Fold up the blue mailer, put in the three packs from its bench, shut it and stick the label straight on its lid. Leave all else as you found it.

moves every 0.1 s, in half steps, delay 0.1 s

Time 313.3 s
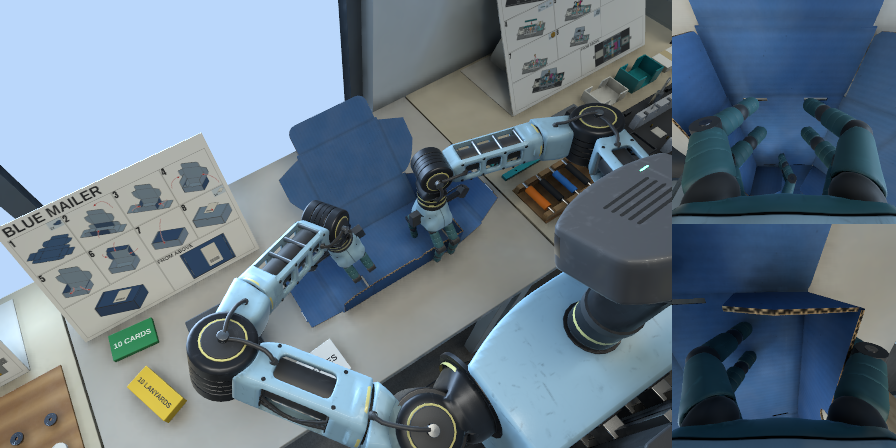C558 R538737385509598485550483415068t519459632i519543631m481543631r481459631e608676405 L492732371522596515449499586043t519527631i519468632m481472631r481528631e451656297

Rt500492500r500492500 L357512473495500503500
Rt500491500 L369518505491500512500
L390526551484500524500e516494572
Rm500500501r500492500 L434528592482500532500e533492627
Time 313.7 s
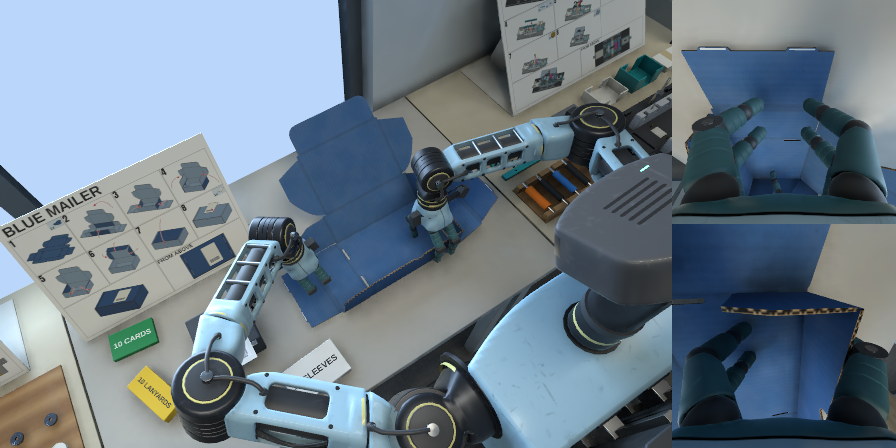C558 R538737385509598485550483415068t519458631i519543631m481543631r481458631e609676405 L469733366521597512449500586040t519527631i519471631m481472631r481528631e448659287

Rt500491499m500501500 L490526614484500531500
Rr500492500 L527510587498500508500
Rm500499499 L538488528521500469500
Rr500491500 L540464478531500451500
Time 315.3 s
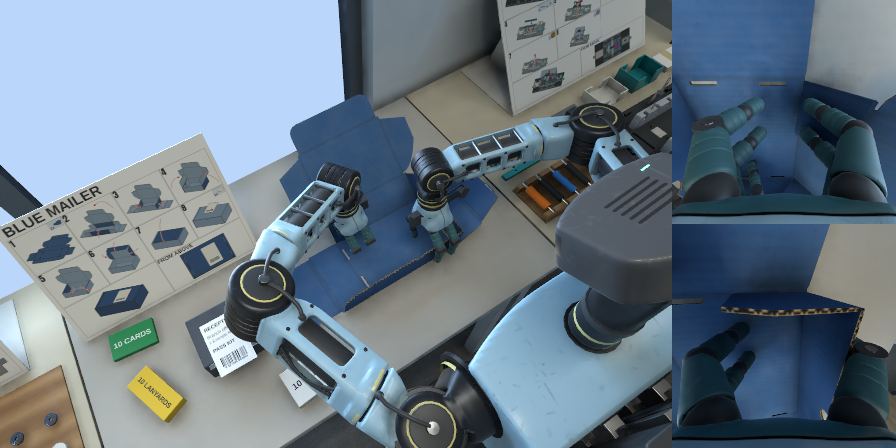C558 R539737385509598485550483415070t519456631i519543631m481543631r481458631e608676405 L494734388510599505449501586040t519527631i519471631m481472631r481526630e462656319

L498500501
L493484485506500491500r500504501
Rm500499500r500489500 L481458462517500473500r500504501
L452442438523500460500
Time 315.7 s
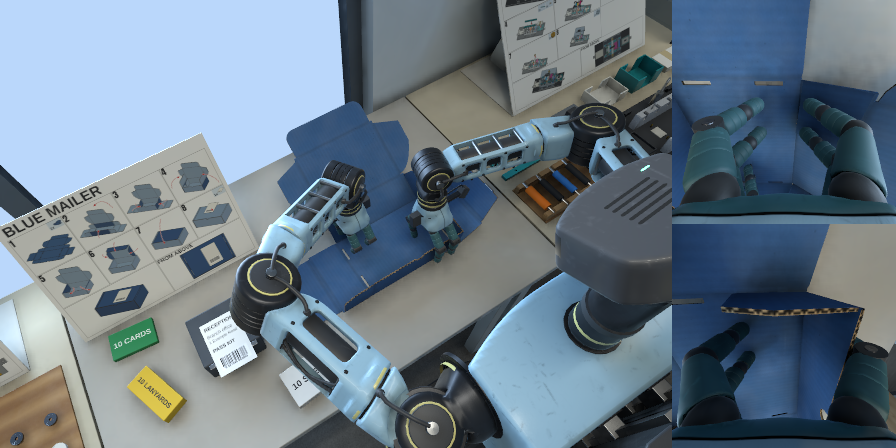C558 R539737385509598485550483415070t519456631i519543631m481543631r481458631e608676405 L494735389507600504449500586040t519527631i519471631m481472631r481527631e463656320

L413442420523500460500
L408450407512502467500
L439456392497506476500r500499500
Rt500494499i500501500 L481460385486508481500
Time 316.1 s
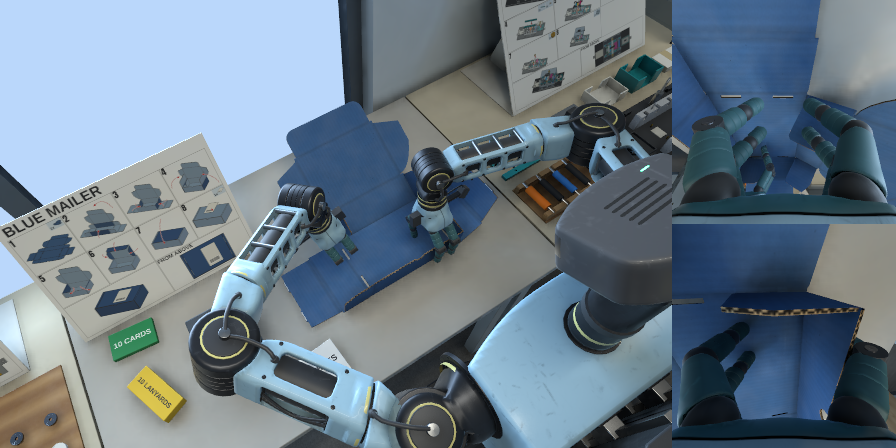C558 R538737385509598485550483415070t519456631i519543631m481543631r481458631e608676405 L484726378526595516449500586040t519527631i519471631m481472631r481529631e451657297

L510466379479510485500e488494409
Rr500488499 L526480378478508488500
Rt500496500 L536500379482508490500
Ri500499500 L534534399491504496500
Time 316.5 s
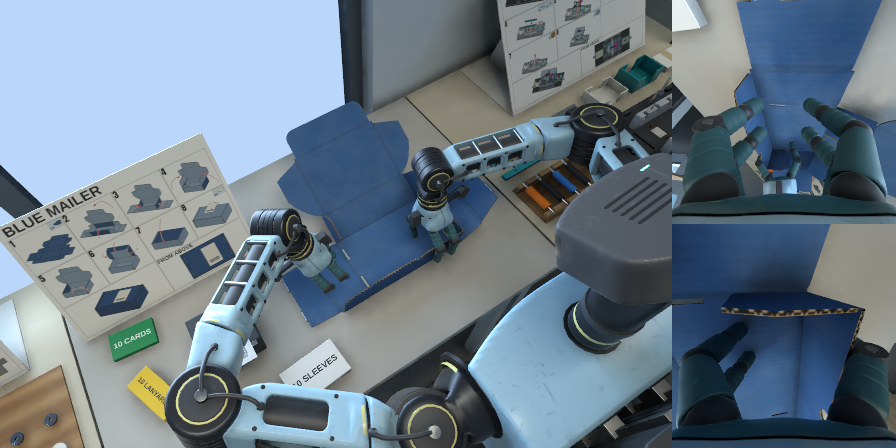C558 R538737385509598485550483415073t519455630i519544631m481543631r481458631e609676405 L483720358535593508453511587040t519528631i519471631m481472631r481528631e448657280

Rt500497501 L523576430504498502500
L499580479515494509500
Rt500498501 L472548534522490512500
Rt500498501r500488500 L460512576519492512500
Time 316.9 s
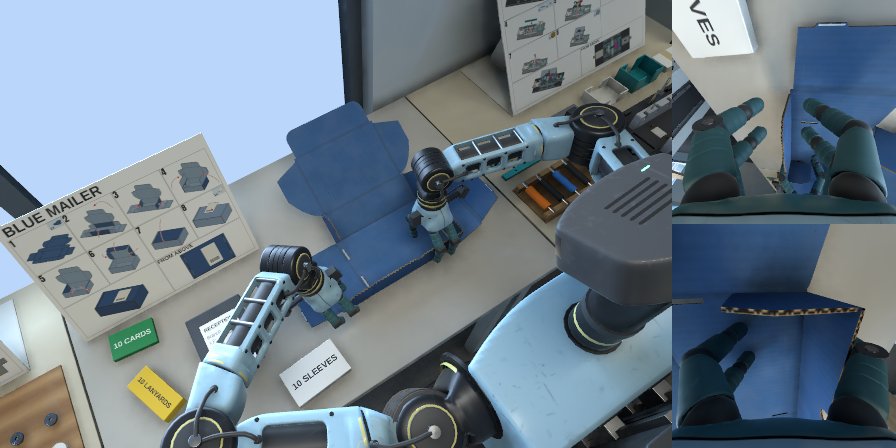C558 R538737385509598485550483415072t519455631i519543631m481543631r481457631e608676405 L487726345536593507453512588040t519527631i519471631m481472631r481528631e448661269

Rt500499501 L465494599512494509500e496486566
Rm500500501 L488492606e499480590
Ri500498500m500497500r500495500 L518494606e504480603
Rt500505500i500491500m500491500r500506500 L552496597497500502500e512484612
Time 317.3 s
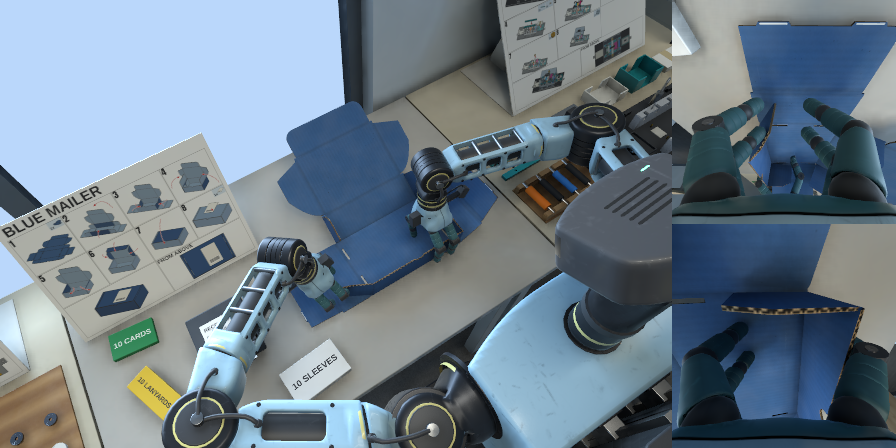C558 R538737385509599485550483415071t519455631i519543631m481543631r481457631e608675405 L481730358530594517449501586040t519527631i519471631m481471631r481528631e448660277

Rt500506500i500490500m500490500r500509500 L581498582488504503500m500502500e523484622
Rt500507500i500490500m500490500r500510500 L603500554480506503500e532484621
Rt500506500i500490499m500489499r500510499 L616500518474506504500m500502500e535482603
Rt500504500i500493499m500492499r500507500 L606500489474504504500e532486579
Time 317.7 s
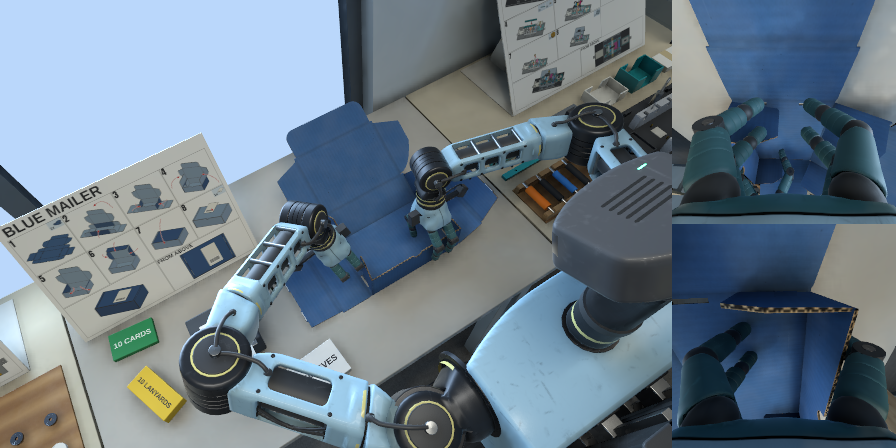C558 R538737386509598485550483415065t519458631i519539631m481540631r481460631e608675405 L492729372529595511451505587040t519528631i519471631m481472631r481528631e451657297

Rt500503501i500495500m500495500r500502501 L580500474477504505500e523488549
Rt500502501i500498500m500497500r500497501 L550498474485504502500e515492528
Rt500502501i500499500m500498500r500496500 L525500483491502501500m500499500
Rt500502501m500498500r500495500 L511500491m500497500
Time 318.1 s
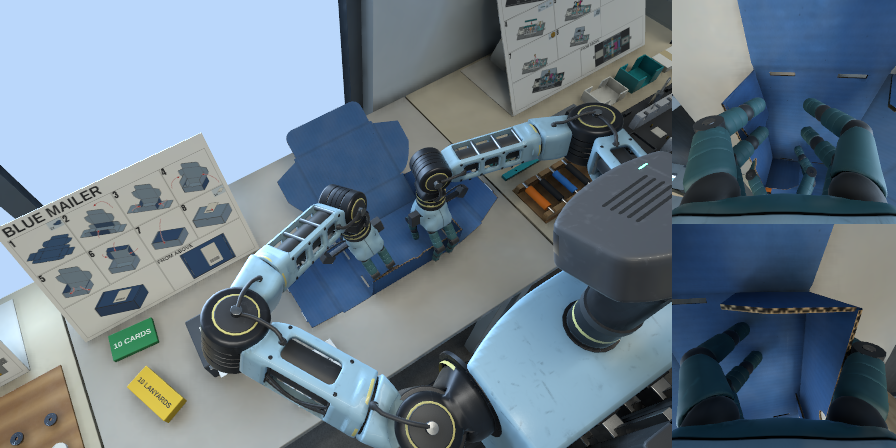C558 R538737386510598486550483415067t519457630i519540631m481540631r481466631e608676405 L506729370526596498453515587038t519527631i519474631m481475631r481528631e455655308

Ri500499500 Lm500495500
Rt500501501m500497500r500495500 Li500495501m500493501
Rm500498500 Lm500492501
Ri500499500 L500496500i500494501m500491501
Rr500495500 L489466505507498500500i500493501m500491501
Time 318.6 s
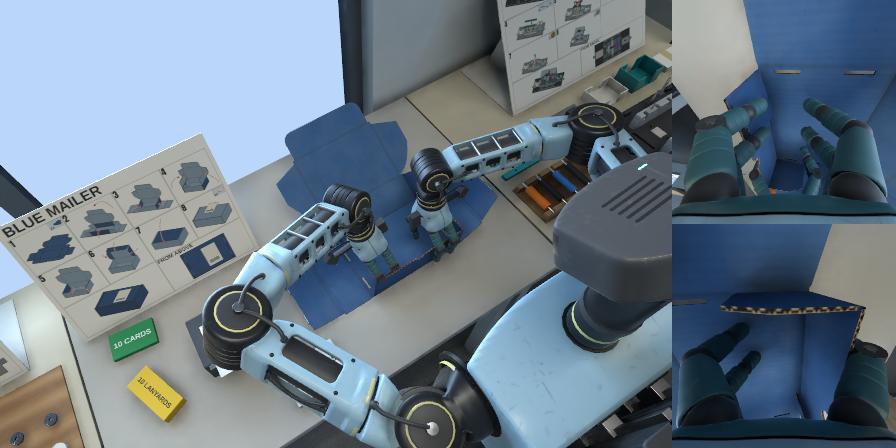C558 R538737385509599486551483416068t519457630i519541631m481542631r481464631e608676405 L507729369527596496453517587036t519527631i519475631m481477630r481528631e455655308

L476434510517500501500m500490501
L455416507530522503500m500491501
Rt500500501 L439420500540552504500i500501500m500496501
L428442490546584507500m500503500
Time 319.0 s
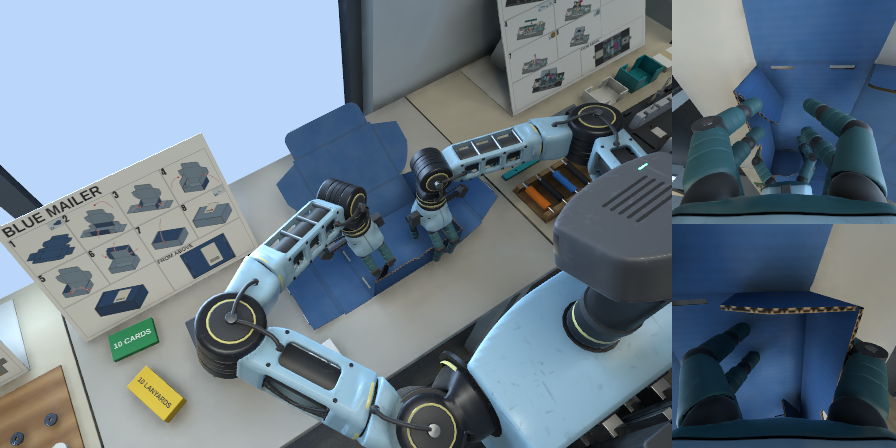C558 R538737386509599486551483416067t518457630i519541631m481542631r481463631e608676405 L504721370526596503455510589042t519527631i519469632m481468631r481528631e454652303

L426468482547604508500i500503500m500505500
L427484477550616512500e480526421
L428492474548620513500e484522421
L429494473548622513500
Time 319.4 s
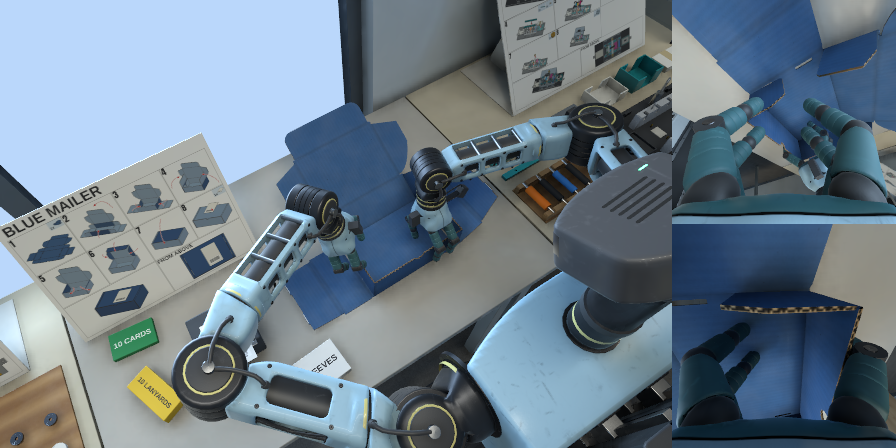C558 R538737386510598486551483415067t518457630i519541631m481542631r481463631e608676405 L492713368527595515506483598040t519527631i519471632m481471631r481528631e449654289

L427498472548618513500
L419520468543602509500
L412546460537580503500
L408574453527550498500
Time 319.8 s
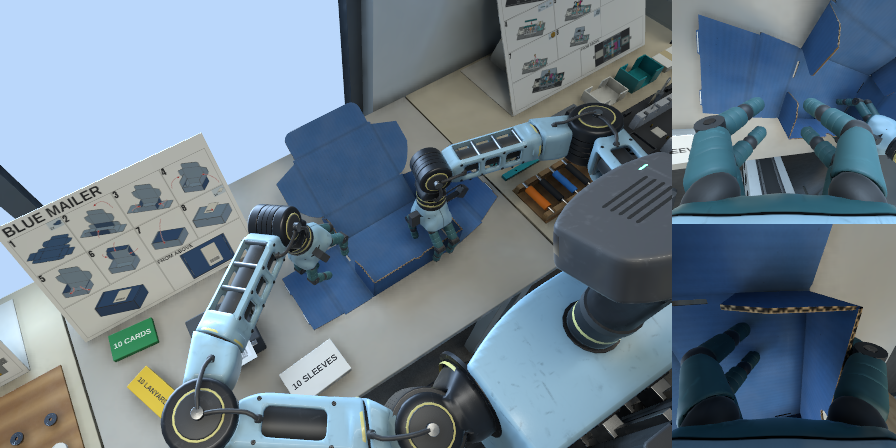C558 R538737386510598486551483415067t518457630i519541631m481542631r481463631e608676405 L482713364532593520560464572039t519527631i519472632m481471631r481528631e448659277

L413592450517526494500
L433596459509510495500
L455588473504502495500
L478560488
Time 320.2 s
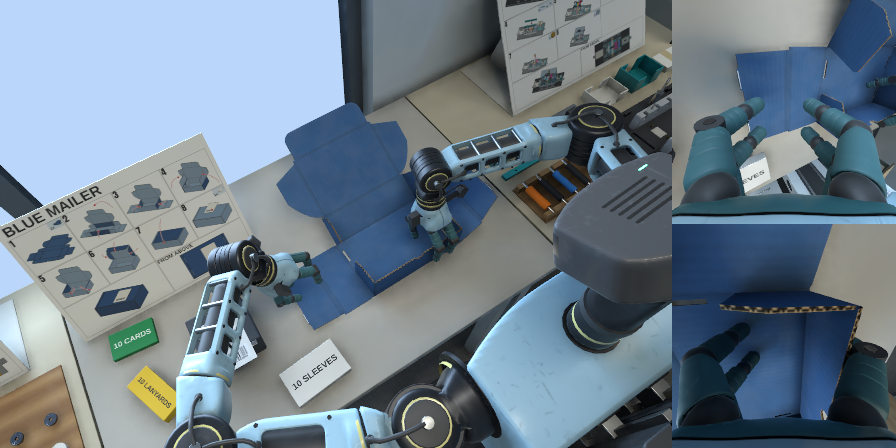C558 R538737386510599486550483415067t518457630i519541631m481542631r481463631e608676405 L466726356540588524576453545039t519527631i519472632m481471631r481528631e448665268

hold
hold
hold
hold
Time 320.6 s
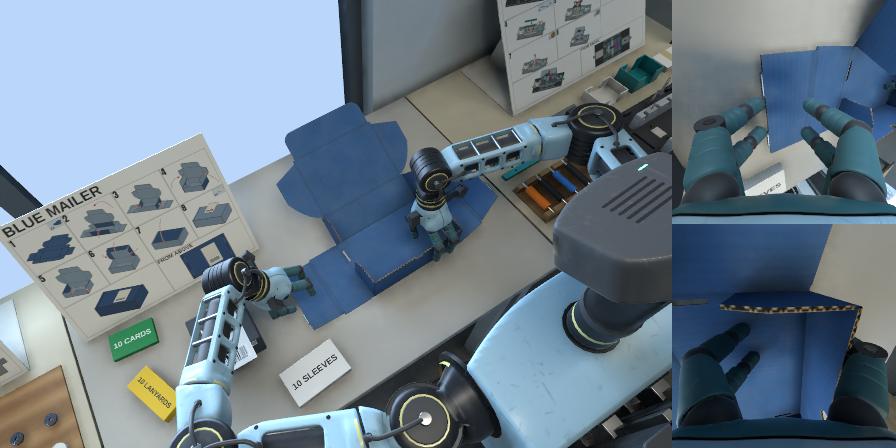C558 R538737386510598486550483415067t518457630i519541631m481542631r481463631e608675405 L463734354542588525575452545039t519527631i519472632m481471631r481528631e448667267

hold
hold
L502500503
L503500505
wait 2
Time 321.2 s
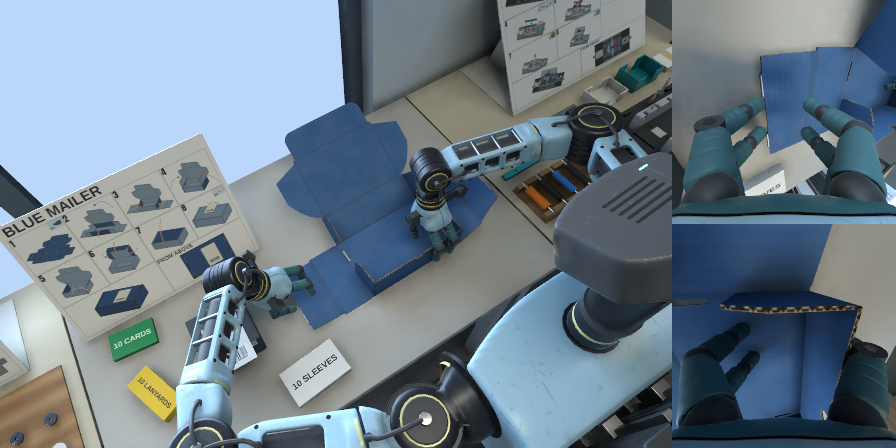C558 R538737386510598486550483415067t518457630i519541631m481542631r481463631e608676405 L463734354541588525575452545039t519527631i519472632m481471631r481528631e448667267

hold
L505510497500498500500
L509518492500496500500
L512520493
L513514499
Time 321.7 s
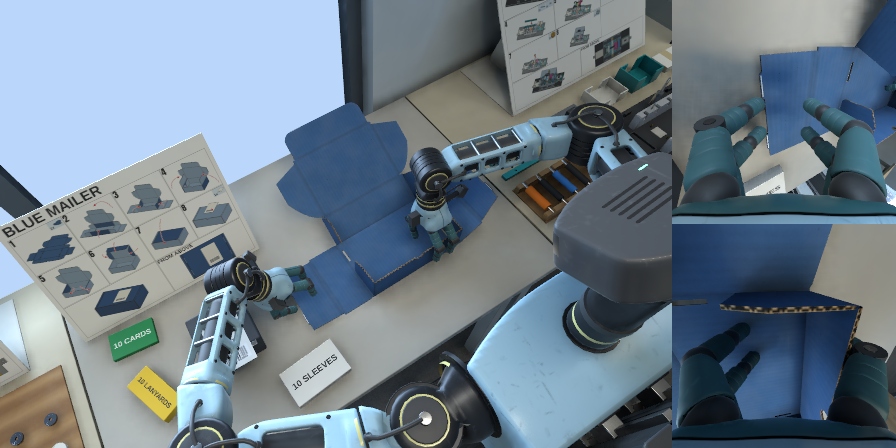C558 R538737386510598486550483415067t518457630i519541631m481542631r481463631e608676405 L464735354541588525575452545039t519527631i519472632m481471631r481528631e448667267

L516508507
L521506511
L519504512i500499500
L518500510
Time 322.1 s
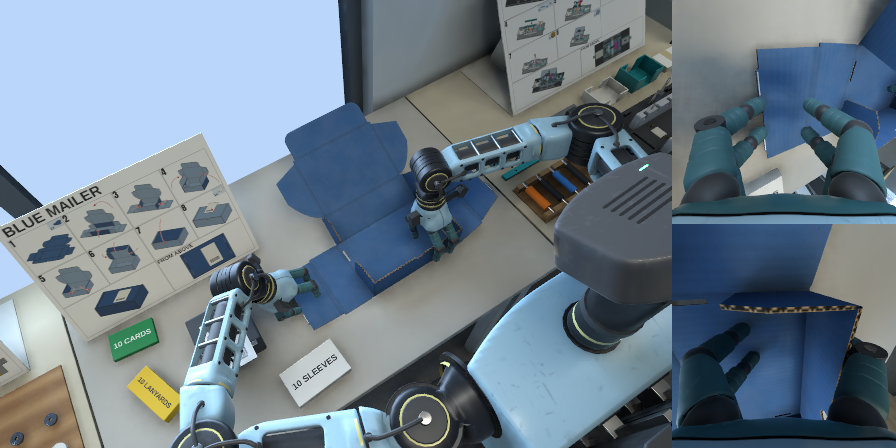C558 R538737386510598486550483415067t518457630i519541631m481542631r481463631e608676405 L465736354541588526575452546038t519527631i519473631m481473631r481528631e448668267

L514492508
L513482506i500501500
L514464508
L519444512i500504499m500505499e498482501
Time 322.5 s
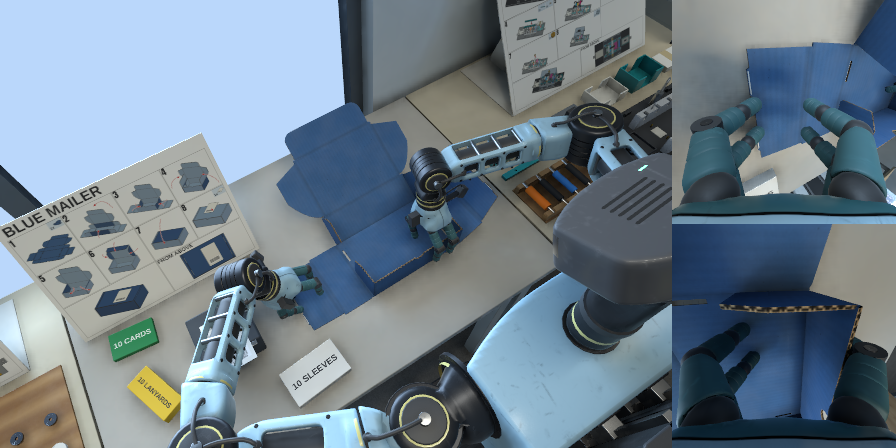C558 R538737386510598486550483415067t519457630i519541631m481542631r481463631e608676405 L467735355540588525575453546042t519527631i519469631m481469631r481528631e448667268

L531434521i500506499
L545436527i500508499m500508499
L553448533i500510499m500510499
L556462534i500512499m500512499
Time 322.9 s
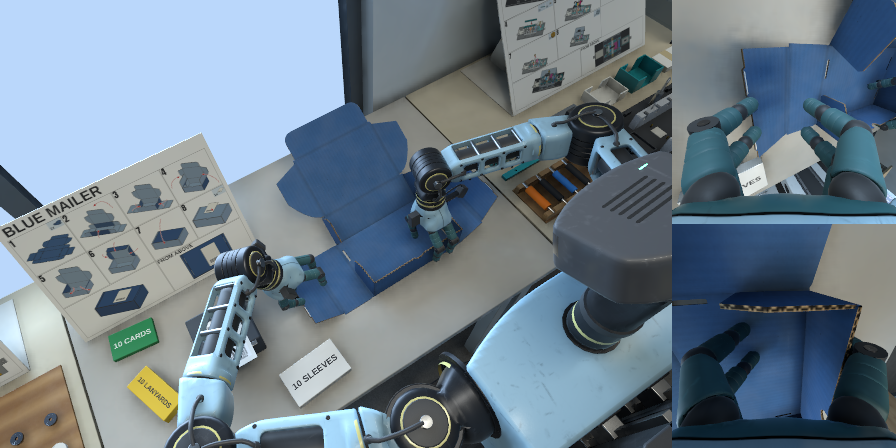C558 R538737386510598486550483415067t519457630i519541631m481542631r481463630e608675405 L470725357540588525575453547046t519527631i519465631m481465631r481528631e448664268

L548480529i500513498m500514498
L529496517i500513499m500513499
L477510486501500497500i500508499
L428524455i500503500
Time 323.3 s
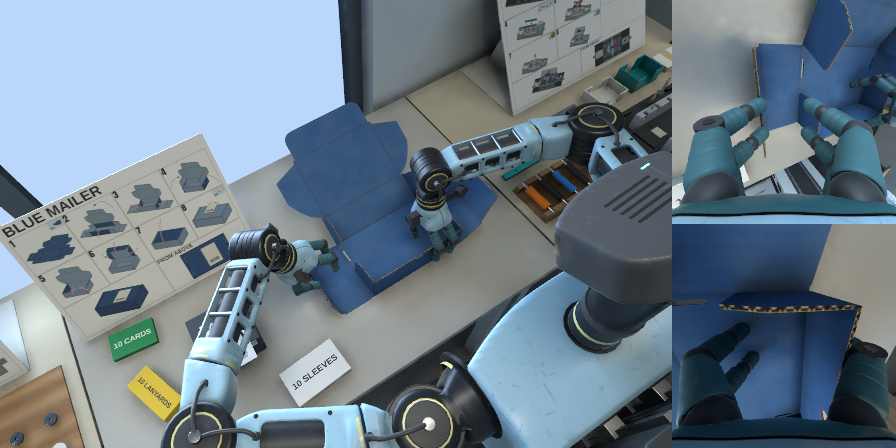C558 R538737386510598486550483415067t519457630i519541631m481541631r481463630e608675405 L477720361540588525575453546034t519527631i519477630m481477630r481528631e448663272

L412562444i500499501m500499501
L427596453500500500500i500494501m500495501
L464592475i500493501m500493501
L493562497i500494501
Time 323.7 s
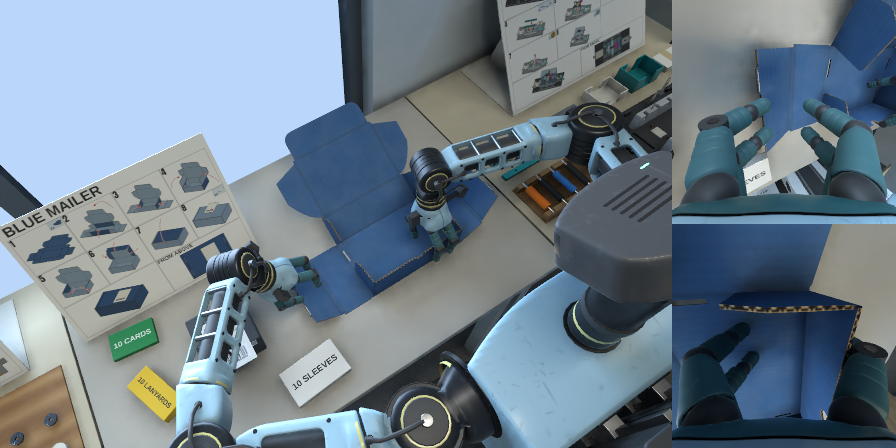C558 R538737386510599486550483415067t519457630i519541631m481541631r481463630e608675405 L466728354541588525575452546033t519527631i519478630m481478630r481528631e449666266

L522526512
L538506524e495496522
L549486531e495490526
L554466535m500499500
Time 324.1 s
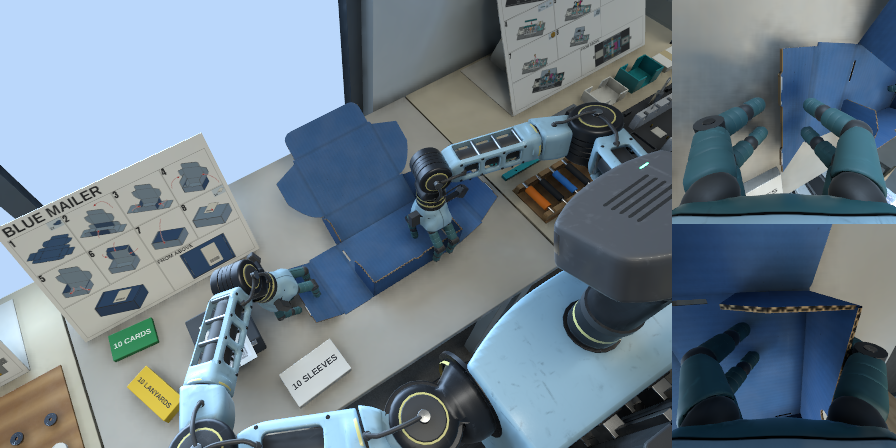C558 R538737386510598486550483415067t519457630i519541631m481541631r481463630e608675405 L467736354540588525575453546039t519527631i519473631m481473631r481528631e448667267

L557442535502500496500
L559424534505500492500
L565412540506500491500
L575408546505500490500
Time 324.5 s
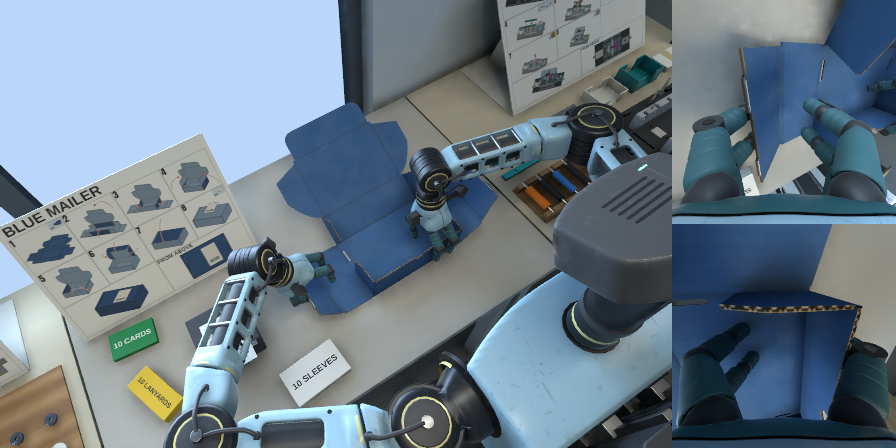C558 R538737386510598486550483415067t519457630i519541631m481541631r481463630e608676405 L474730359541588526575452546039t519527631i519472631m481472631r481528631e448665271

L587418554505500490500
L594434557507500489500
L592456558507500489500i500502500m500502500e503482562
L584476552507500489500
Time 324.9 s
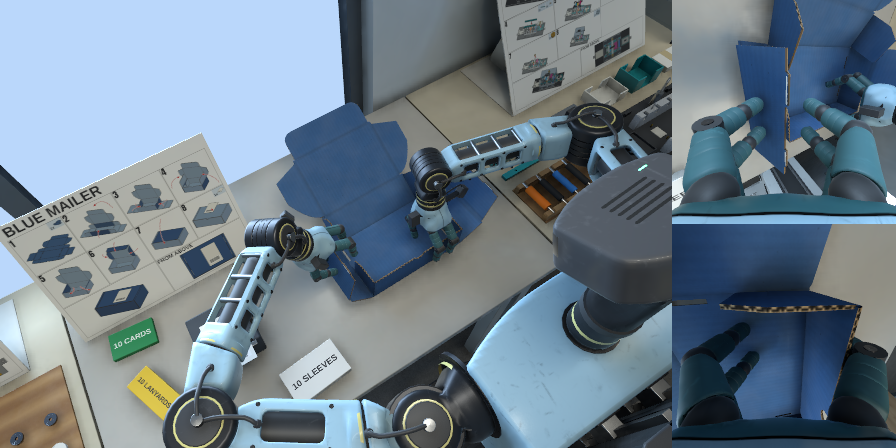C558 R538737386510598486550483415067t519457630i519541631m481541631r481463630e608676405 L486715367545585528572447545041t519527631i519471631m481471631r481528631e448662278

L559490534
L524496513503500493500i500502500
L469496479
L418494450504500495500
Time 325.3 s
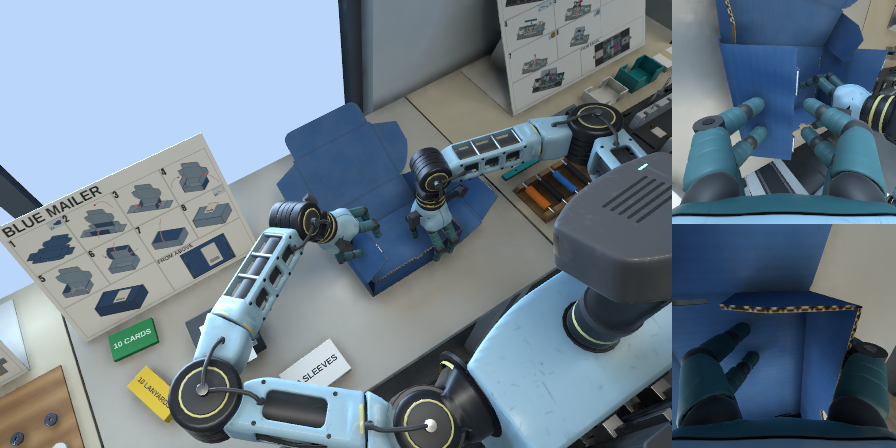C558 R538737386510598486550483415067t519457630i519541631m481541631r481463630e608676405 L499711374549582531569442543040t519527631i519472631m481472631r481528631e448660285

L381504428504500495500
L374516420504500495500
L407518440i500499500
L448512469
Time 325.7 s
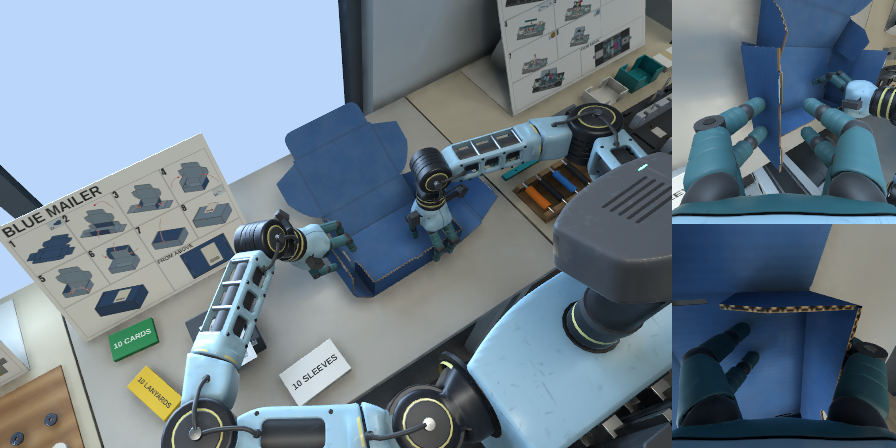C558 R538737386510598486550483415067t519457630i519541631m481541631r481463630e608676405 L483711365551579533567439542039t519527631i519473631m481472631r481528631e448663271

L482504490
hold
hold
hold
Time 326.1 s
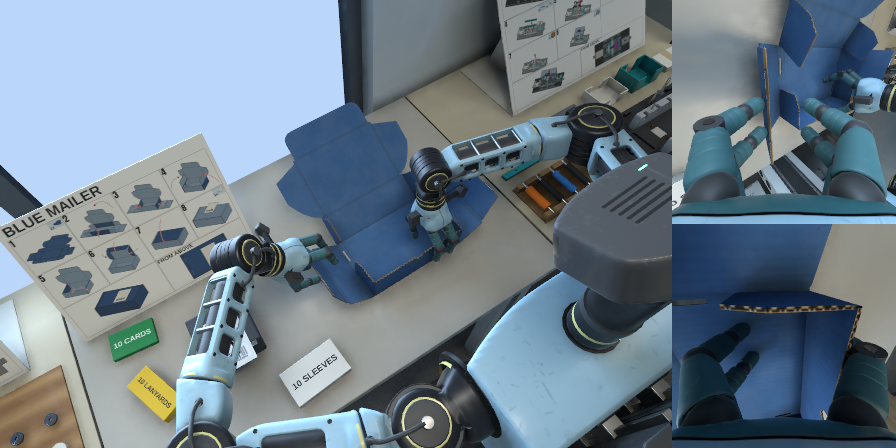C558 R538737386510598486550483415067t519457630i519541631m481541631r481463630e608676405 L477712361552579533567438541039t519527631i519472631m481472631r481528631e448664267

hold
L492472495495500508500t500496500i500505500m500505500r500494500
L485446495489500516500
L489434516478502530500t500496500i500505500m500505500r500494500e496460551
L502446546471502541500t500496500i500505500m500505500r500494500
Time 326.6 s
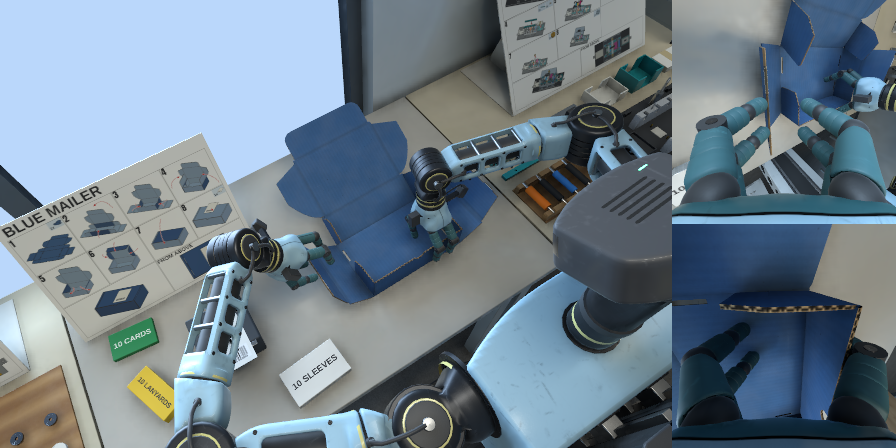C558 R538737386510598486550483415067t519457630i519541631m481541631r481463630e608676405 L475708360548582530570443543032t519524631i519476631m481476631r481523631e448663267

L518474578465502547500t500496500i500505500m500505500r500494500
L530498599464500548500t500496500i500505500m500505500r500494500
L537516611465500547500t500496500i500505500m500505500r500494500
L540526611469500545500t500496500i500505500m500505500r500494500
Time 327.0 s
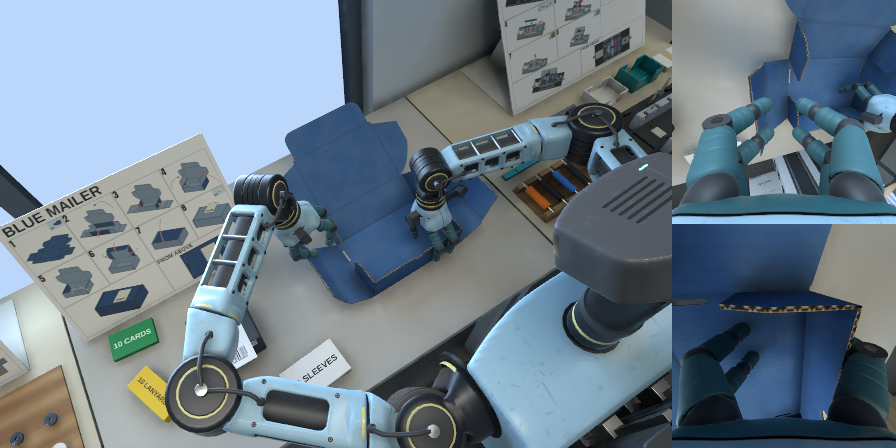C558 R538737386510598486550483415067t519457630i519541631m481541631r481463630e608675405 L477704371527596513581471551022t519519631i519481631m481482631r481517631e449655286

L533542604473500540500t500496500i500505500m500505500r500494500
L523558591479500531500t500496500i500505500m500505500r500494500
L508568570488500522500t500496500i500505500m500505500r500494500
L498566546t500496500i500505500m500505500r500494500
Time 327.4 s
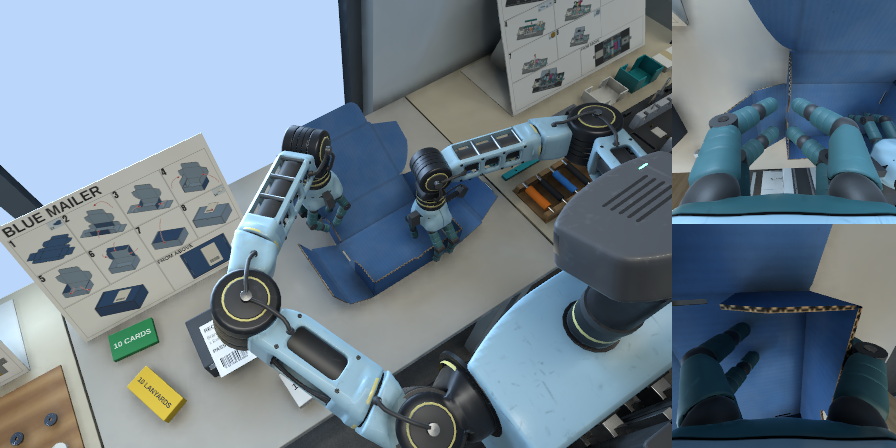C558 R538737386510598486550483415067t519457630i519541631m481541631r481463630e608675405 L481711387506600497585496553012t519515631i519487631m481487631r481510631e459651313

L494548525t500496500i500505500m500505500r500495500
Lt500496500i500505500m500505500
Lt500496500i500505500m500505500
Lt500496500i500504500
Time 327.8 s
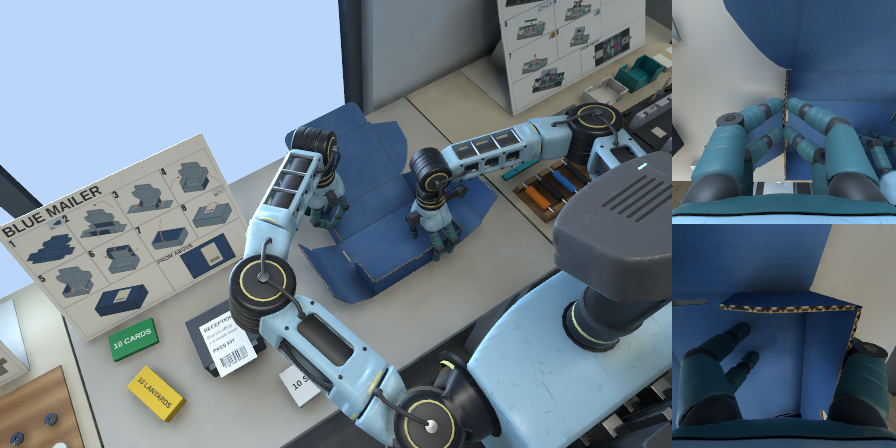C558 R538737386510598486550483415067t519457630i519541631m481541631r481463630e608675405 L480718392503600496585500553001t519510631i519492631m481492632r481506632e463655320

Lt500496500i500503500r500498499
Lt500497499i500506498m500507497r500492497
Lt500494497i500511495m500512495r500488494
Lt500497499i500507497m500508497r500493497
L500502500t500497499
Li500505497m500507497r500494497
hold
Lt500497498m500505497r500496497
L500500500m500504497
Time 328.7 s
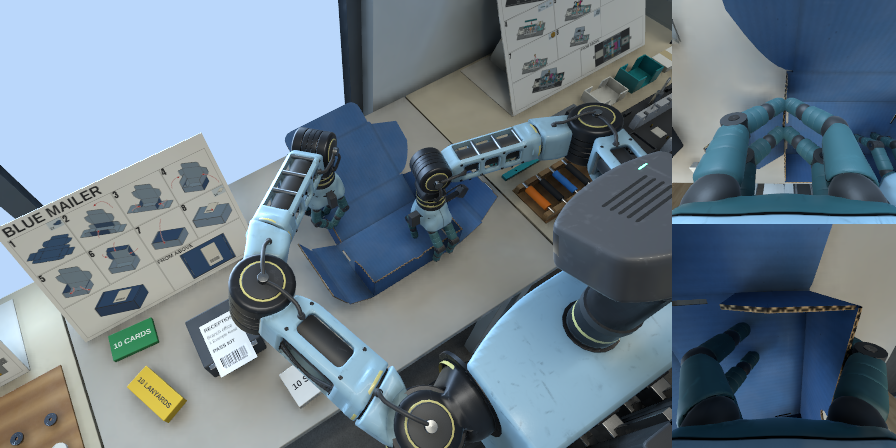C558 R538737386510598486550483415067t518457630i519541631m481541631r481463630e608675405 L480718392503600496585500553000t519507631i519495631m481495631r481505631e463655320

Lt500498499i500505498
Lm500504498r500496498
hold
L502504496m500504498
L507508489t500498499
L511512484r500496498e494494490
L513510483
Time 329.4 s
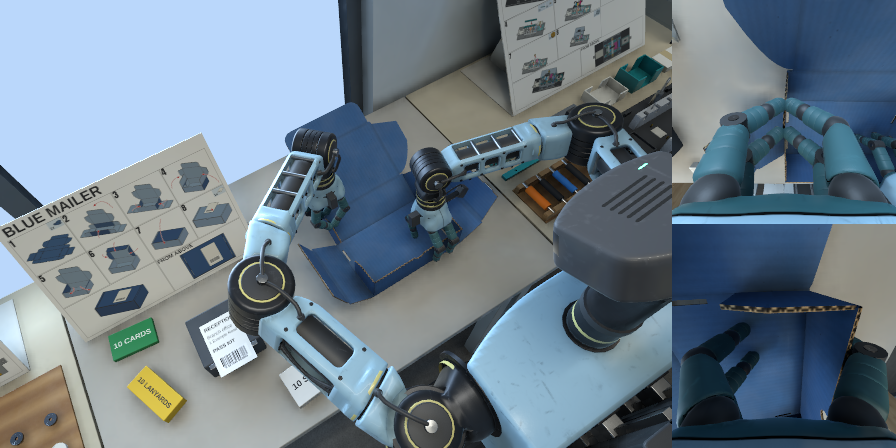C558 R538737386510598486550483415067t518457630i519541631m481541631r481463630e608675405 L481719391503600496585500553000t519508631i519495631m481494631r481506631e463655319

L515506482
L517500478
L522496470i500504498r500494498
L527496460t500496498i500506497m500508496r500490496
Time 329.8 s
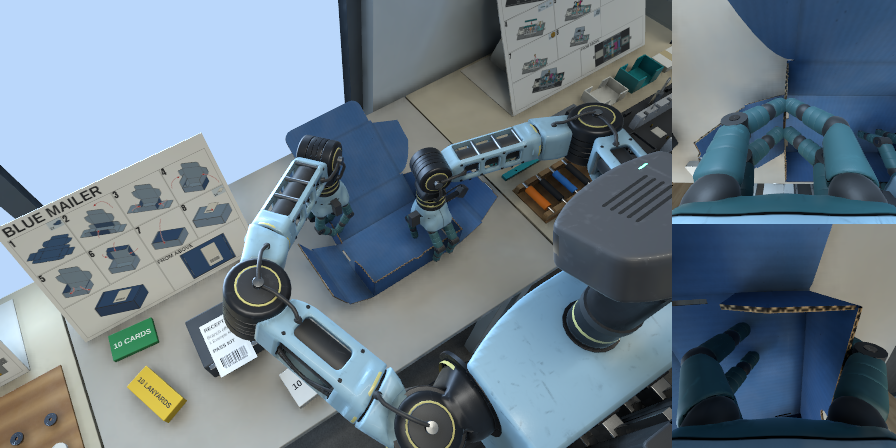C558 R538737386510598486550483415067t518457630i519541631m481541631r481463630e608675405 L482720388502600496585500553000t519507630i519496630m481494631r481506631e461654317

L532500452500500500500
L536508448504500502500m500509496r500490496
L536516448509500506500r500490496
L537524449511500507500
